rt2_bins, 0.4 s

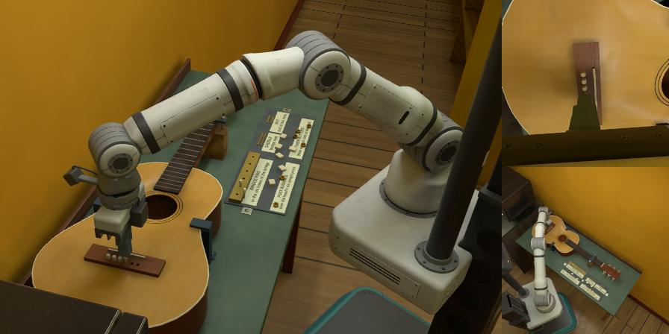R 320 635 144, 0 0 -100, 47 -88 0, 0. Base. Camera -342 1083 940, 51 -61 -61, -74 -67 5

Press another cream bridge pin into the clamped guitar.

0 128 128 110 128 128 128 255 128 128 128
